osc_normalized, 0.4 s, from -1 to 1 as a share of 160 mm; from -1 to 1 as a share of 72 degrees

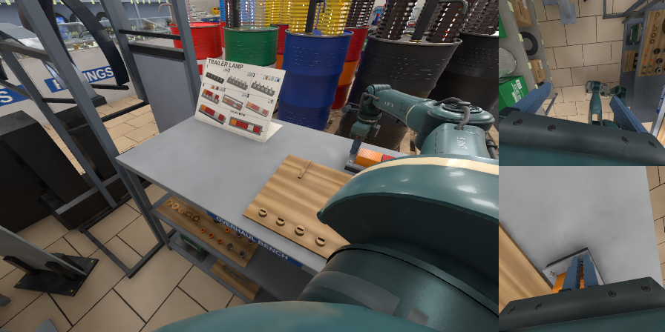R 302 -752 43, -1 -1 -100, 10 -100 1, 8. L 401 361 356, 0 -1 -100, 0 -100 1, 110. Base. Head -40 40. Camera 94 -55 476, 58 -49 -65, -64 -77 0

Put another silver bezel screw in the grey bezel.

[0.000, 0.000, -0.023, 0.000, 0.000, 0.000, 1.00, 0.000, 0.000, 0.000, 0.000, 0.000, 0.000, -1.00, 0.000, 0.000, 0.000, 0.000, 0.000]
